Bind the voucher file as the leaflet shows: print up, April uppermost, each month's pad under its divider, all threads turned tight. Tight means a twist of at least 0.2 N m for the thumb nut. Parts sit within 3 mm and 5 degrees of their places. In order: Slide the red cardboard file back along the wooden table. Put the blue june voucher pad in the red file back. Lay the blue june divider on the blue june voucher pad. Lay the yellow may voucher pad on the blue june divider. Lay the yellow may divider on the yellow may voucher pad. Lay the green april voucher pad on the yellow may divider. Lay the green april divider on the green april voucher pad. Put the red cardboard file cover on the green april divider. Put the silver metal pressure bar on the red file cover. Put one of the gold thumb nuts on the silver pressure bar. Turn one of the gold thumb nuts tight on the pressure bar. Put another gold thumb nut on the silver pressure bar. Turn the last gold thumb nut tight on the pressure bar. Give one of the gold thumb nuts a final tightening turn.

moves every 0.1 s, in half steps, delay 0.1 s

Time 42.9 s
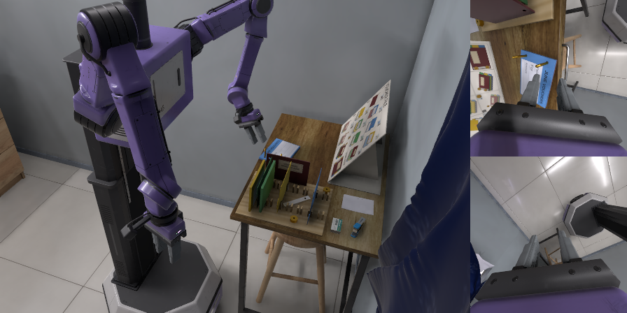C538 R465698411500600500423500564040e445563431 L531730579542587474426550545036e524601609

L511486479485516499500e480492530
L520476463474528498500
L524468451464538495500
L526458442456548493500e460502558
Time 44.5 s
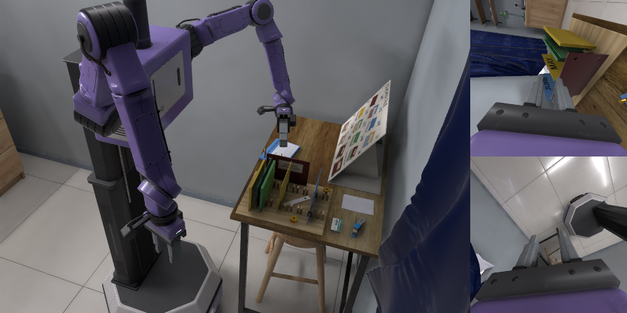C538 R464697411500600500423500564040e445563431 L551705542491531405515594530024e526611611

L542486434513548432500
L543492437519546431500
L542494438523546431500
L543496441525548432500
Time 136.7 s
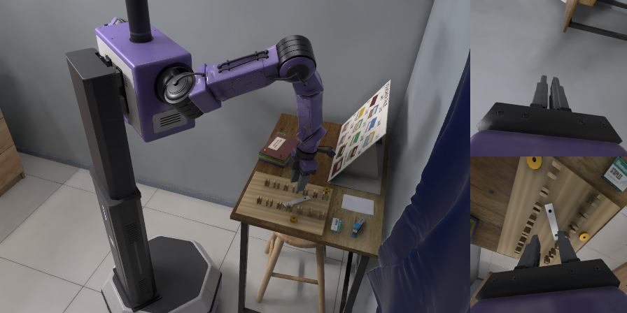C538 R561726509493600500537502407036e541596480 L442727647592500538500600499011e382648651

hold
R500514500
hold
R500502500
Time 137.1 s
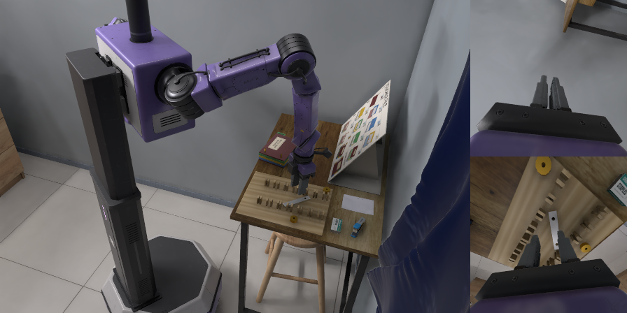C538 R562731510500600500543500410036e542598486 L442727647592500538500600499011e382648651

hold
hold
hold
R498508483500502500500
R495518470500504500500
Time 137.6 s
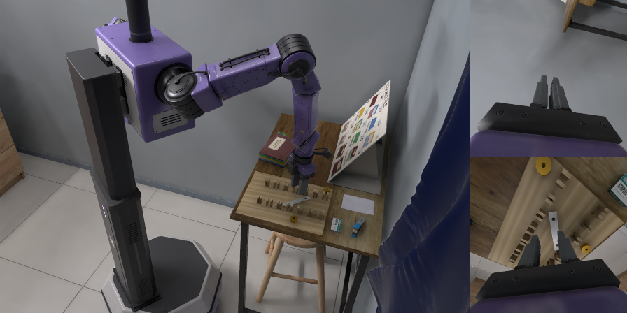C538 R562731510500600500543500410036e542598487 L442727647592500538500600499011e382648651

R495538470
R499554481500504500500
R500556491
R499548497
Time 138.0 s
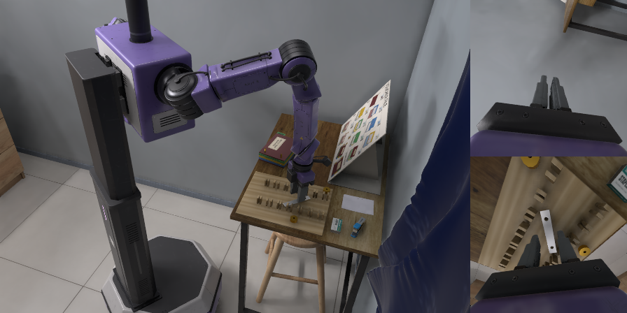C538 R561738506500600500541500409036e543602486 L442727647592500538500600499011e382648651

hold
R500514500
hold
hold
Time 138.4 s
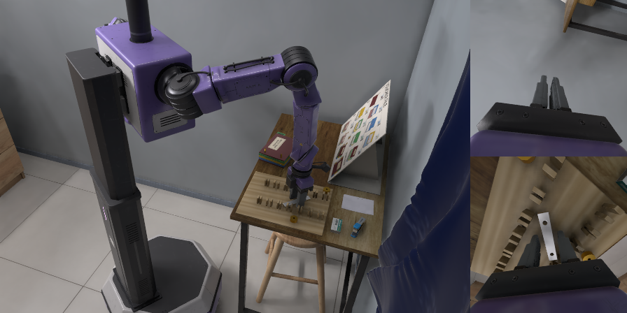C538 R561742506500600500541500409036e544607488 L442727647592500538500600499011e382648651

hold
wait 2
R500500500500500500464
hold
hold
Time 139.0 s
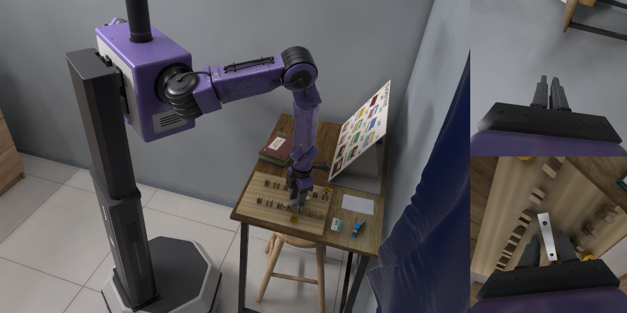C538 R561743506500600500541500409036e544607488 L442727647592500538500600499011e382648651

R500500500
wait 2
R500480500
R499458502
R498432517498508499500
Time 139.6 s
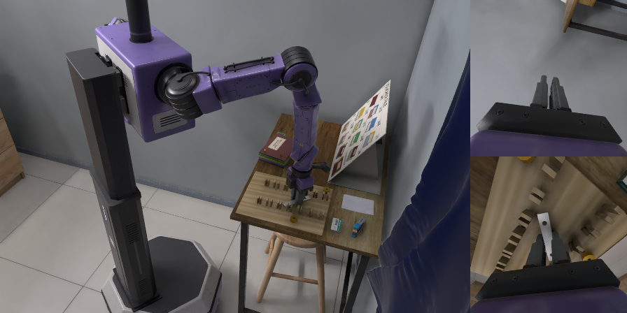C538 R561743506500600500541500409017e544607488 L442727647592500538500600499011e382648651

R496420538496518498500
R489430580496536495500
R485450619497554494500
R477468646498566492500
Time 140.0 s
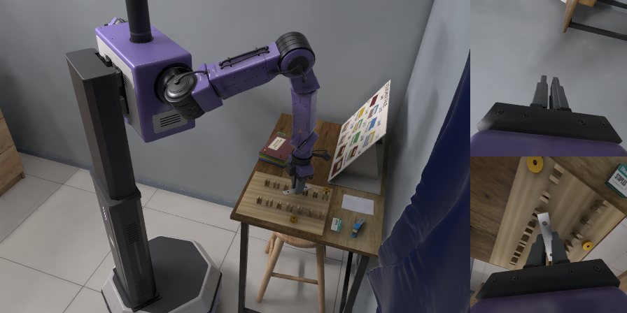C538 R561731511501600499533499406017e541597491 L442727647592500538500600499011e382648651

R472478659501570494500
R464482662502568496500
R458484661505566498500
R453486656505564503500e445512595
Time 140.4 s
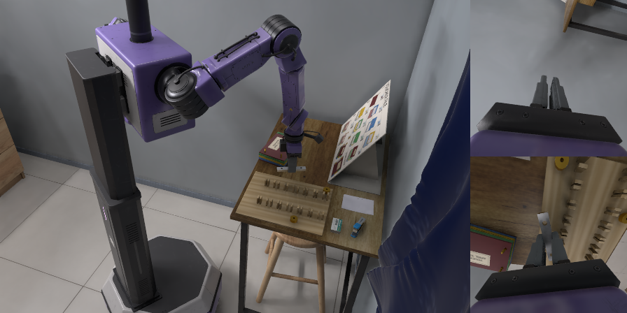C538 R557726536504600497496497400017e533594512 L442727647592500538500600499011e382648651

R451488648506560506500e449516584
R454494630505552507500e457522568
R459504607503542506500e470528552
R471518571503530504500
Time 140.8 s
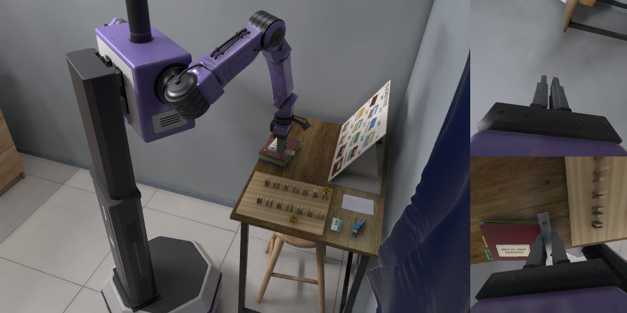C538 R551724557502600499466499406017e525596526 L442727647592500538500600499011e382648651

R484528539
R493524517
R497514505502502501500
hold
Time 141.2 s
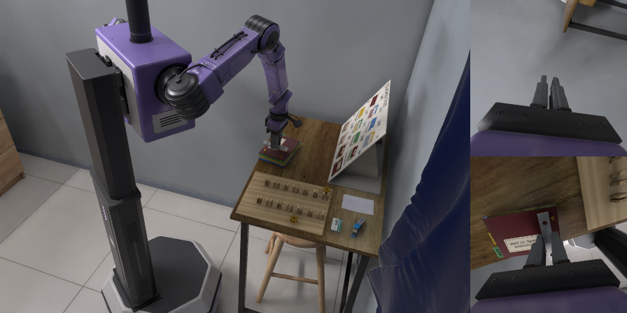C538 R546728569500600499451499413017e523601531 L442727647592500538500600499011e382648651

hold
hold
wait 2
R499500497
R497500494
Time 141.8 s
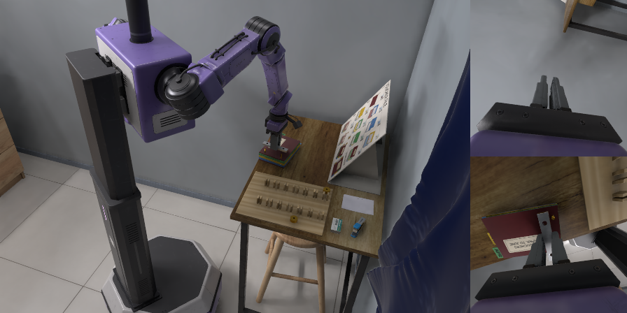C538 R546728569499600500451500413017e523602531 L442727647592500538500600499011e382648651

R495502488
R493502487500502500500
R494502486
R492500485
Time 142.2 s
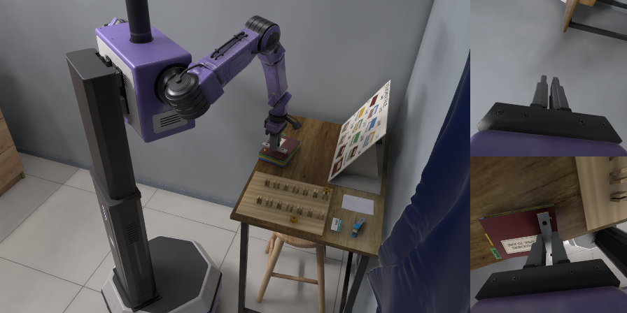C538 R545729568500600500451500413017e523601531 L442727647592500538500600499011e382648651

R493500487
hold
R497502496
R499504497
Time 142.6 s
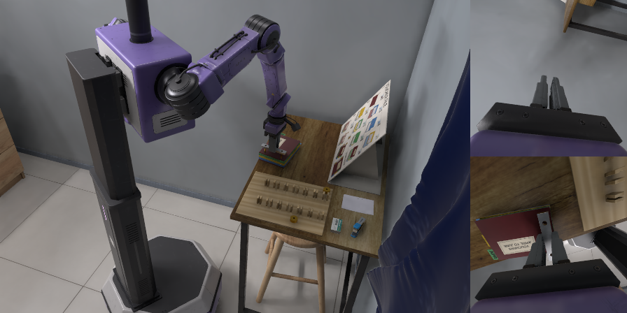C538 R544729566499600500450500413017e523600531 L442727647592500538500600499011e382648651

R498508499
R500512500
R500514500
R500514500
